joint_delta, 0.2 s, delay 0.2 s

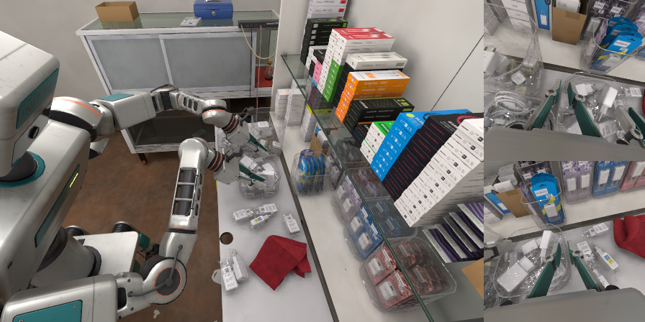R joints 92 -17 -63 78 140 122 23, 746 144 109, 79 -1 -62, -1 -100 0, 18. L joints 104 51 -66 110 -159 94 27, 780 294 117, 68 -1 -73, -1 -100 0, 18. Torso joints 103. Camera 634 -352 714, 7 71 -70, 100 -9 0

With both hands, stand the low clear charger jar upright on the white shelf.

R494502496496504487511500 L491500499498496490505500
